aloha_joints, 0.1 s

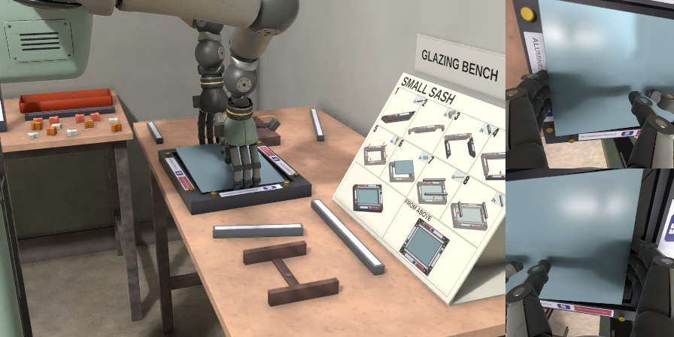R joints 80 -4 -110 82 -59 -6 -98, 438 132 43, -1 17 -98, 6 -98 -17, 111, tips 0 -66 145, 23 63 147, 0 62 147, -23 62 147. L joints 89 62 -120 111 -55 -6 -132, 432 306 56, 1 -13 -99, 4 -99 13, 112, tips 0 67 145, 23 -63 147, 0 -63 147, -23 -63 147. Torso joints 806. Base. Camera 91 -1143 548, 27 90 -35, 96 -29 -1
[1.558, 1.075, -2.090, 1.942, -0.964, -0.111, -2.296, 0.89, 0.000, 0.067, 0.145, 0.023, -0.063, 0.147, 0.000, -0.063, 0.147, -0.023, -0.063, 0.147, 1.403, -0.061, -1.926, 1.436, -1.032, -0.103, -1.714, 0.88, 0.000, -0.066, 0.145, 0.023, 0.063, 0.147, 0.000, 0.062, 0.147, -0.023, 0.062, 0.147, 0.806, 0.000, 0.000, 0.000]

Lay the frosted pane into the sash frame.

[1.552, 1.036, -2.090, 1.946, -0.979, -0.138, -2.253, 0.95, 0.000, 0.074, 0.146, 0.023, -0.061, 0.151, 0.000, -0.064, 0.151, -0.023, -0.065, 0.151, 1.399, -0.062, -1.920, 1.437, -1.015, -0.106, -1.715, 0.81, 0.000, -0.071, 0.145, 0.023, 0.062, 0.150, 0.000, 0.060, 0.150, -0.023, 0.058, 0.151, 0.806, 0.000, 0.000, 0.000]
